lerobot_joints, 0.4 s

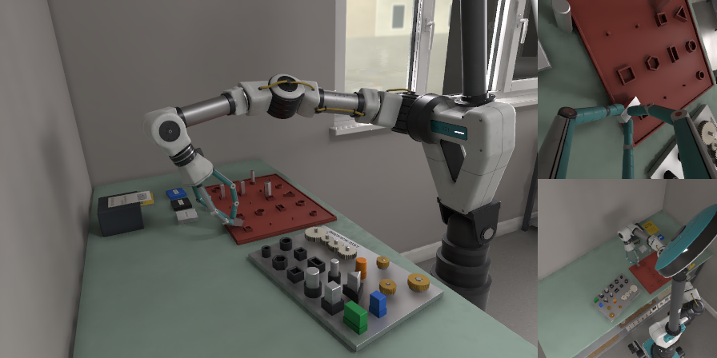R joints 116 12 -131 36 -48 109 64, 656 -153 883, -45 -9 -89, -61 76 23, 9, tips 0 -12 198, 5 4 197, -12 9 199. Torso joints 207. Base. Camera 806 703 1301, -28 -90 -34, -95 31 -5
{"j1.pos": 116.1, "j2.pos": 12.0, "j3.pos": -131.5, "j4.pos": 35.7, "j5.pos": -48.3, "j6.pos": 109.1, "j7.pos": 63.9, "grip.pos": 5, "thumb_x.pos": 0.0, "thumb_y.pos": -12.4, "thumb_z.pos": 198.4, "index_x.pos": 5.0, "index_y.pos": 3.6, "index_z.pos": 197.1, "middle_x.pos": -12.0, "middle_y.pos": 8.6, "middle_z.pos": 199.0, "t1.pos": 207.3, "forward.pos": 0.0, "left.pos": 0.0, "turn_left.pos": 0.0}

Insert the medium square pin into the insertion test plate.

{"j1.pos": 118.2, "j2.pos": 11.3, "j3.pos": -131.0, "j4.pos": 33.7, "j5.pos": -48.2, "j6.pos": 112.5, "j7.pos": 63.1, "grip.pos": 0, "thumb_x.pos": 0.0, "thumb_y.pos": -6.6, "thumb_z.pos": 196.5, "index_x.pos": 8.0, "index_y.pos": 4.6, "index_z.pos": 198.1, "middle_x.pos": -3.9, "middle_y.pos": -1.4, "middle_z.pos": 195.0, "t1.pos": 207.4, "forward.pos": 0.1, "left.pos": 0.1, "turn_left.pos": 0.0}
